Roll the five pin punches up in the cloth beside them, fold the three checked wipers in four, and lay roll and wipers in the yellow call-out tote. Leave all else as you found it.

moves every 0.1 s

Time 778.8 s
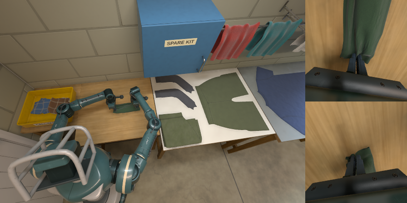C560 R469772388500600493508493401005e504717325 L422771381501600493508493401005e356713348

hold
hold
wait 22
R500499500500500500500 L500502500
R500497499 L500499500501500500500
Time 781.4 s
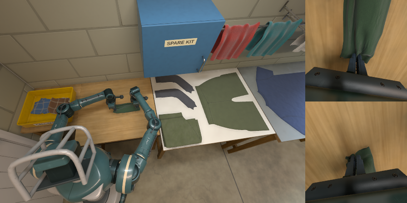C560 R469771387500600494508494401005e504717325 L422771381501600493508493401004e356713348

R501494499501500500500 L500496500
R501493500 L500494500501500501500
R500493499501500500500 L500493499501501501500
R499494498502500500500 L500494498502501500500e496494500
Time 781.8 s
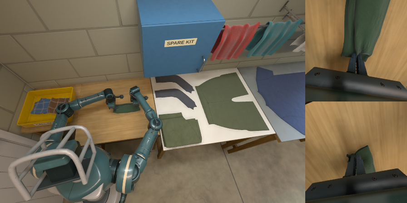C560 R469769387500600495508495400005e506716324 L423769381500600496507496400004e356712348

R500494498502500500500 L500494498502500500500e496493500
R500493498502500500500 L500494497
R501493498 L501494498501500500500
R501494498501500500500 L500493498502500500500
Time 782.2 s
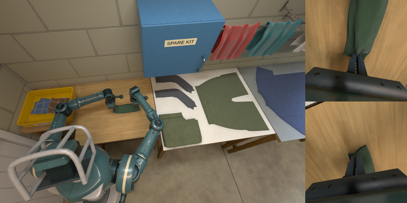C560 R469766386500600498508498400005e508715323 L423766380500600498508498400004e355710348

R500494498502500501500 L500493498502500500500
R500494498 L500494498502500500500
R500496499501500500500
L500499500
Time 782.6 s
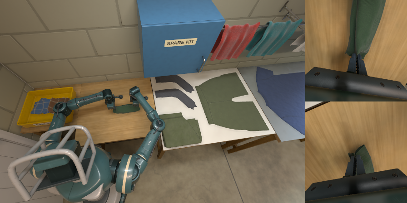C560 R469764386500600500508500400005e510714322 L423764379500600500508500400004e353709348

hold
hold
hold
R500497498 L500497499
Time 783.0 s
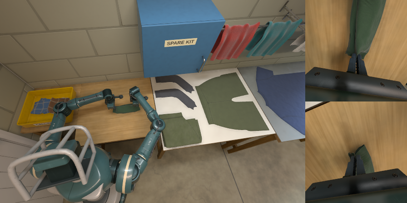C560 R469764386500600500508500400005e510714323 L423764379500600500508500400004e354709348

R500494497 L500494497
R500492497 L500492497
R500493497 L500493497
R500493498500500500495 L500493497
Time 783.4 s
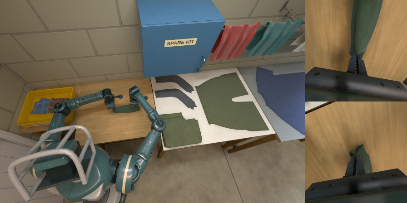C560 R469761384500600500508500400005e511713322 L423761378500600500508500400004e353708348

R501493498 L500492498
R501492498 L500492499
R500492498 L500492499
R500492498 L500492498
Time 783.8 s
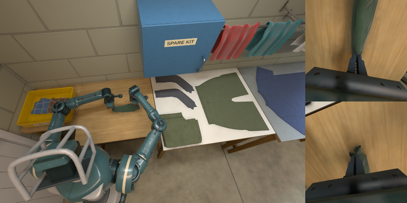C560 R469758384500600500508500400004e512712322 L423758377500600500508500400004e353706348

R500492499 L500492498
R500491499 L500492499
R500492499 L500492499
R501494499
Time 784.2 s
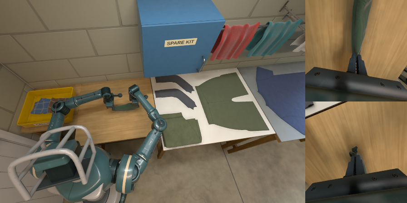C560 R469755383500600500508500400004e512710322 L423755377500600500508500400004e353705348

hold
R500499500
L499499500
hold
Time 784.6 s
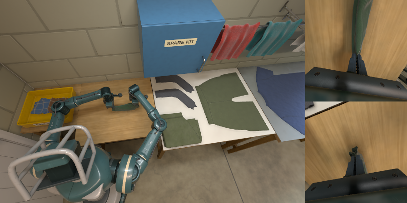C560 R469755383500600500508500400004e512710322 L423755377500600500508500400004e353705348

hold
hold
hold
hold
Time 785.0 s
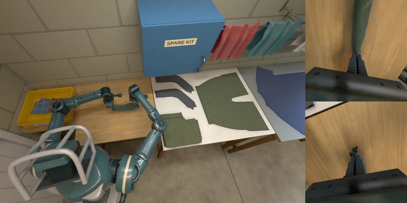C560 R469755383500600500508500400004e512710322 L423755377500600500508500400004e353705348

hold
hold
hold
hold
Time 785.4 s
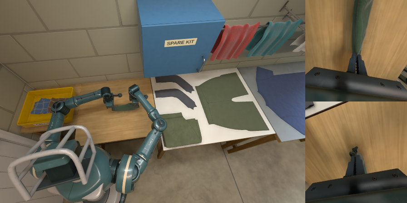C560 R469755383500600500508500400004e512710322 L423755377500600500508500400004e353705348

hold
R500496500 L500496499
R500494500 L500494499
R500492500 L500493500
